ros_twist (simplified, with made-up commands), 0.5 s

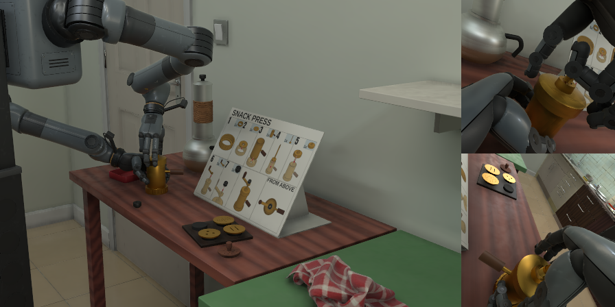R 388 -111 110, 0 1 -100, -85 -53 0, 78, tips 17 -1 124, 28 94 125, 6 94 125, -13 40 66. L 390 -108 42, -18 -86 -47, -98 21 0, 50, tips 17 -13 124, 26 -78 125, 6 -80 124, -14 -42 56. Base. Camera -830 -1445 616, 74 62 -27, 65 -76 0

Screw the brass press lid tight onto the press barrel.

right_twist: {linear: {x: 0.001, y: -0.001, z: 0.000}, angular: {x: 0.00, y: 0.00, z: 1.64}}
right_gripper: {position: 0.078}
right_thumb: {thumb_x: 0.000, thumb_y: 0.000, thumb_z: 0.000}
right_index: {index_x: 0.000, index_y: 0.000, index_z: 0.000}
right_middle: {middle_x: 0.000, middle_y: 0.000, middle_z: 0.000}
right_ring: {ring_x: 0.000, ring_y: 0.000, ring_z: 0.000}
left_twist: {linear: {x: 0.000, y: 0.000, z: 0.000}, angular: {x: 0.00, y: 0.00, z: 0.00}}
left_gripper: {position: 0.035}
left_thumb: {thumb_x: 0.000, thumb_y: 0.000, thumb_z: 0.000}
left_index: {index_x: 0.000, index_y: 0.000, index_z: 0.000}
left_middle: {middle_x: 0.000, middle_y: 0.000, middle_z: 0.000}
left_ring: {ring_x: 0.000, ring_y: 0.000, ring_z: 0.000}
cmd_vel: {linear: {x: 0.000, y: 0.000}, angular: {z: 0.000}}
